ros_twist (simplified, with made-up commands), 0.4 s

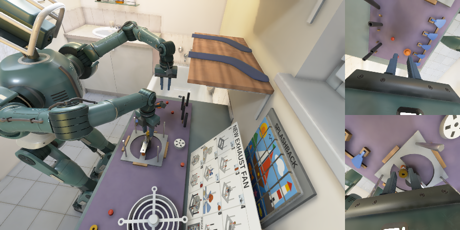R 467 -6 72, 0 0 -100, 87 -49 0, 32. L 504 228 189, 0 1 -100, -99 -10 0, 26. Base. Camera 622 -532 675, -6 75 -66, 99 15 7

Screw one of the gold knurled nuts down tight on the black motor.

right_twist: {linear: {x: 0.001, y: 0.000, z: -0.001}, angular: {x: 0.00, y: 0.00, z: 2.02}}
right_gripper: {position: 0.032}
left_twist: {linear: {x: 0.000, y: 0.000, z: 0.000}, angular: {x: 0.00, y: 0.00, z: 0.00}}
left_gripper: {position: 0.026}
cmd_vel: {linear: {x: 0.000, y: 0.000}, angular: {z: 0.000}}
